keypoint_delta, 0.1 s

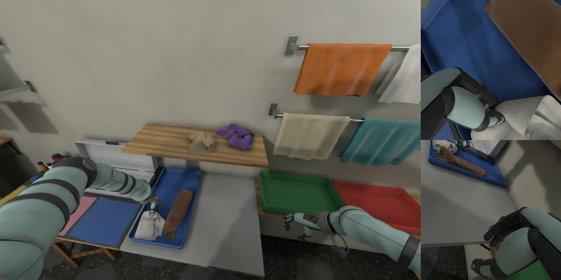R 301 597 245, -13 99 -11, -63 0 78, 30, tips 13 18 104, 18 61 105, 4 61 105. L -281 742 399, -4 90 -43, -8 -43 -90, 0, tips 11 -29 105, 18 -41 105, 3 -42 106. Base. Head 9 36. Camera 770, 0 59 81, 100 0 0

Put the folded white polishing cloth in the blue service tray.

R500500500502500497496500504t500500500i500500500m500500500 L498503514506493488504495488t506469485i497519489m502511493 B500500500 E500500
